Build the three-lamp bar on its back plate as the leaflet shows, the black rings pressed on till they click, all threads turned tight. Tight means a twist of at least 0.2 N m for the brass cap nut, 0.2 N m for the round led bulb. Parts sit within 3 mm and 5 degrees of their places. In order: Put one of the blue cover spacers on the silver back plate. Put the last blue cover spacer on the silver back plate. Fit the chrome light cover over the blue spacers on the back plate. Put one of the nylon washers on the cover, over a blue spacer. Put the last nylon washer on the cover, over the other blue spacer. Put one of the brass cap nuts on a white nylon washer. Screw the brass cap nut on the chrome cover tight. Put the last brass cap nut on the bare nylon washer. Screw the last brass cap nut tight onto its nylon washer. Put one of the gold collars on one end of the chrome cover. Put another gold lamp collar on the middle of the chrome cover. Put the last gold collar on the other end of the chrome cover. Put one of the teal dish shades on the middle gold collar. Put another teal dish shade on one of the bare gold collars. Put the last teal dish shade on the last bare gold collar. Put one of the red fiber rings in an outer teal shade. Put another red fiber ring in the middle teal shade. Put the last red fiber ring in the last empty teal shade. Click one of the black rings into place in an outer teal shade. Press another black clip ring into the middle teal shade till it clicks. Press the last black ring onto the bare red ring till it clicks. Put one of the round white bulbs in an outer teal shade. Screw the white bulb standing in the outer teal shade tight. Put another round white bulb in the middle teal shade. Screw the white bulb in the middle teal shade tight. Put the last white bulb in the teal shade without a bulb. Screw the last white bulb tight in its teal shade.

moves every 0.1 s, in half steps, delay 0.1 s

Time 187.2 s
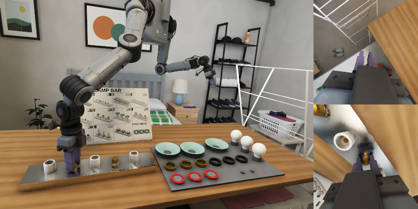C515 R431603392500600500484500401025e471494439 L617547591549587493456517412014e513523636

hold
R500500500500492500500
R500500500500456500500
R500500500500418500500
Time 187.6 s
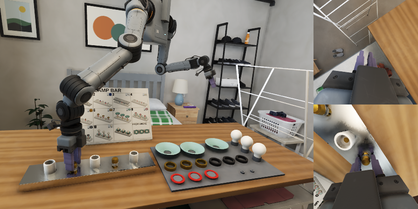C515 R431603392500600500487500401033e472494440 L617547591549587493456517412014e513523636

R500500500500400500500
R502500500500398500500
R500500500500398500500
R500502500500398500500
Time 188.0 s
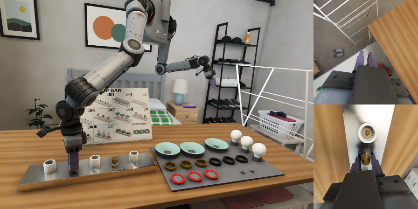C515 R431603392500600500561500421033e472498443 L617547591549587493456517412014e513523636

R500502500500396500500
R500500500500396500500e498530534
R500500500500398500500
R500502502500398498500
